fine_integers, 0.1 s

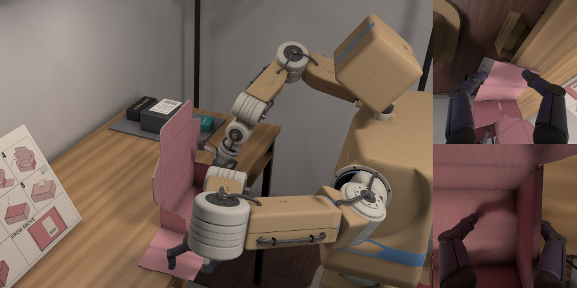R 481 -76 19, 38 -1 -92, 3 -100 2, 95, tips 0 -56 146, 0 56 147. L 378 276 38, 39 -12 -91, 80 54 27, 62, tips 0 39 146, 0 -39 147. Base. Camera -17 1110 897, 33 -81 -49, -92 -39 3
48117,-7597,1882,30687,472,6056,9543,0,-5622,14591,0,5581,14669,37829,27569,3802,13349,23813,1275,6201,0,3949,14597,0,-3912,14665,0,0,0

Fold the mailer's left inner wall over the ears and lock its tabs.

48102,-8218,986,30208,540,5887,8051,0,-4293,14699,0,5618,14664,37722,27950,2437,12516,23330,2058,6187,0,3924,14587,0,-3898,14666,4,1,4
